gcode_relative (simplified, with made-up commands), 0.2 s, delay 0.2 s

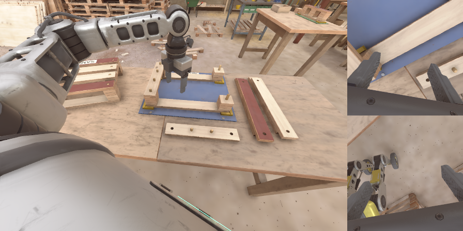R 263 -385 312, 0 0 -100, 0 -100 0, 110. L 460 220 138, 1 1 -100, -35 -94 -1, 76. Base. Head 29 52. Camera 106 36 434, 54 30 -78, 48 -88 0

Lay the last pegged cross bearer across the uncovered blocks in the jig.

T2 G91 G1 X-24.1 Y-51.2 Z-0.9 A0.0 B0.2 C-14.1 S76.3
